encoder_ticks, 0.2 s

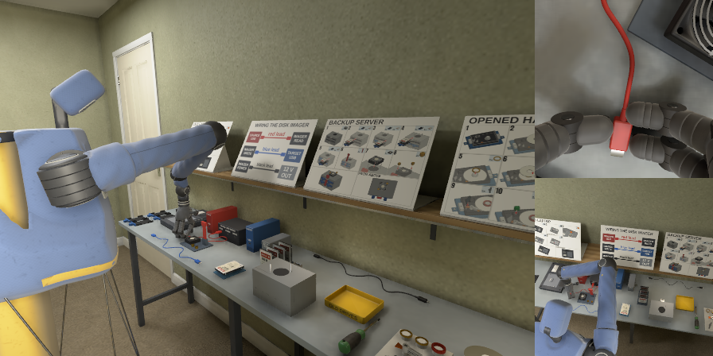R joints 103 -21 -116 92 -58 11 -17, 523 381 1, -2 3 -100, -77 -64 0, 12, tips 0 -21 158, 15 11 159, -15 16 160. Torso joints 621. Base. Camera 142 -1267 621, 47 86 -18, 87 -48 -3
3217,1813,732,3090,1390,2175,1859,12,0,-21,158,15,11,159,-15,16,160,621,0,0,2048

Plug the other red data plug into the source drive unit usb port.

3214,1814,730,3089,1393,2173,1857,11,0,-22,158,15,7,160,-15,17,160,621,0,0,2048
